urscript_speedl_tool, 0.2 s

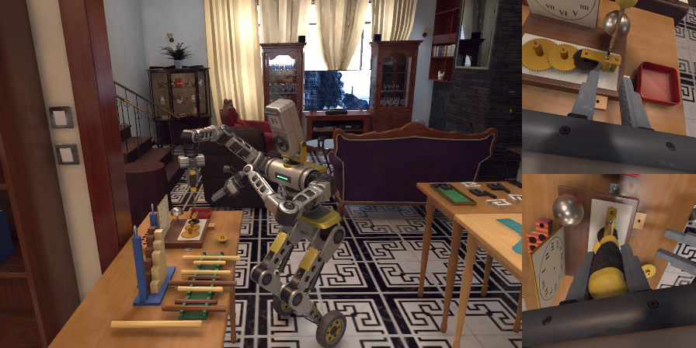R -323 536 1665, -1 100 0, 93 1 36, 29. L -225 615 1662, -82 57 2, 2 -1 100, 25. Base. Camera 1553, -1 29 96, 100 2 0

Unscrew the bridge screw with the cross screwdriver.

speedl(in_tool([-0.004, 0.001, 0.001, 0.00, 0.01, 0.26]), a=5) # right
rq_move(211) # right
speedl(in_tool([0.000, 0.000, 0.000, 0.00, 0.00, 0.00]), a=5) # left
rq_move(196) # left
set_base([0.000, 0.000, 0.00])
